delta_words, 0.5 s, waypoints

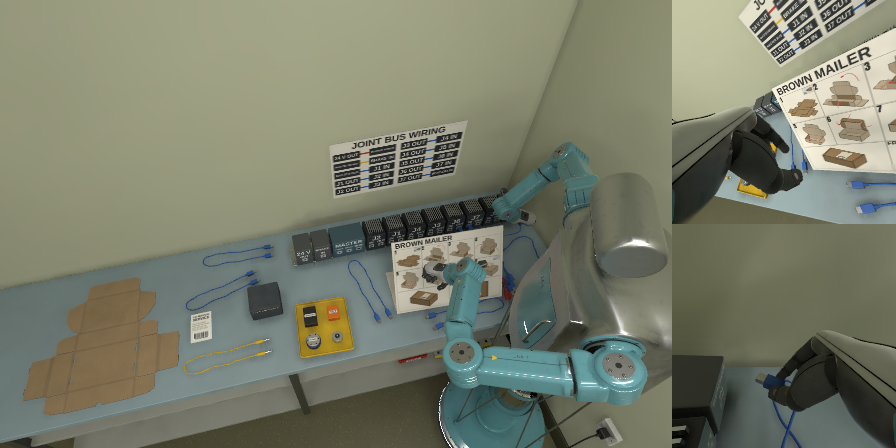R 701 1389 1110, 13 89 43, 96 0 -29, 3, tips 15 34 124, 16 59 126, 7 45 63. L 264 1219 726, 0 100 0, 71 0 -70, 17, tips 15 -25 124, 15 -69 125, 7 -43 74. Base. Camera 1492, -4 78 63, 100 5 0

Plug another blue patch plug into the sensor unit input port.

R right 32 down 52 away 8 ccw 29 close 3t501517494i503483494m500500500 L right 0 close 1t500500500i500500500m500500500 B500500500
